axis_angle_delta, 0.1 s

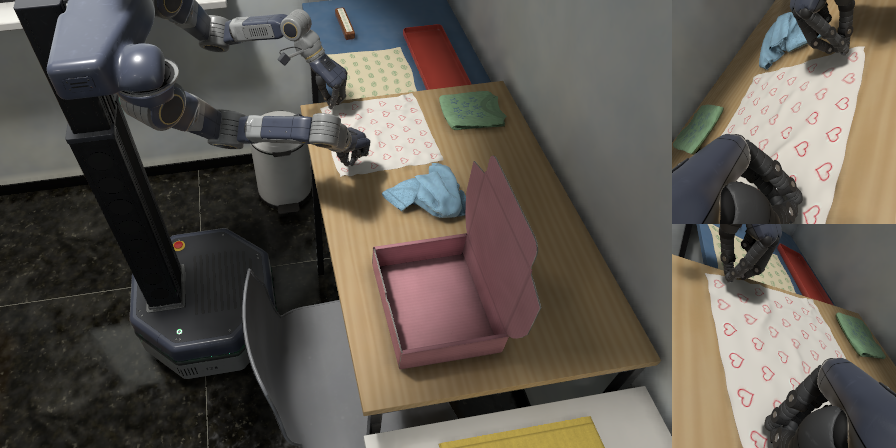R 504 -131 893, 2 3 -100, 69 73 3, 0, tips 14 42 124, 24 49 125, 4 50 125, -10 41 62, -22 40 56. L 501 112 893, 2 -2 -100, -73 68 -3, 0, tips 15 -44 123, 24 -51 126, 5 -50 125, -10 -41 60, -22 -40 55. Base. Camera 296 -1223 1996, 10 62 -78, 98 -17 -1

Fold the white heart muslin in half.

right position: 0.5 0.1 -0.1; rotation: -0.01 0.02 -1.00 2.5; thumb: -0.1 0.3 -0.1; index: 0.1 0.2 0.0; middle: 0.1 -0.1 -0.1; ring: 0.0 0.0 -0.1; little: 0.1 0.0 -0.1
left position: 0.5 -0.1 -0.1; rotation: -0.01 0.02 1.00 2.5; thumb: 0.0 -0.2 -0.1; index: 0.0 0.2 -0.1; middle: 0.0 0.1 0.0; ring: 0.0 0.0 0.0; little: 0.0 0.0 0.0
base: 0.0 0.0 0.0
